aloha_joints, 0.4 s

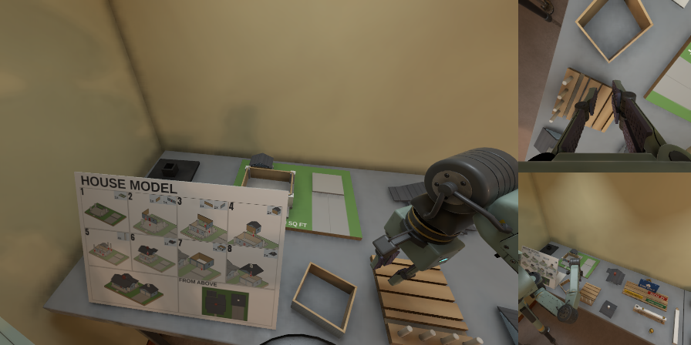R joints 91 98 -69 135 -69 98 -85, 521 -113 884, 1 0 -100, 73 68 1, 24. Torso joints 581. Base. Camera 232 35 1318, 67 31 -67, 42 -91 0
[1.580, 1.717, -1.206, 2.359, -1.210, 1.706, -1.484, 0.20, 0.581, 0.000, 0.000, 0.000]

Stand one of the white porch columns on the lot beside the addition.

[1.880, 1.707, -1.235, 2.438, -1.229, 1.679, -1.521, 0.20, 0.581, 0.000, 0.000, 0.000]
